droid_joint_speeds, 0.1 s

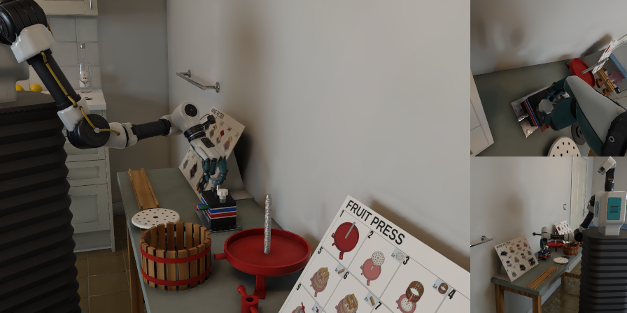R joints 16 15 75 -22 -87 83, 449 -448 122, 1 0 -100, 6 -100 0, 26, tips 14 26 124, 24 67 125, 6 66 125, -10 42 56, -22 42 51. Torso joints 447. Base. Camera -538 -1436 596, 71 65 -27, 68 -74 1

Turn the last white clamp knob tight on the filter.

[0.80, -0.08, -1.20, 0.09, -0.74, 1.70, 0.89, 0.000, 0.000, 0.000, 0.000, 0.000, 0.000, 0.000, 0.000, 0.000, 0.000, 0.000, 0.000, 0.000, 0.000, 0.000, 0.000, 0.000, 0.000, 0.00]
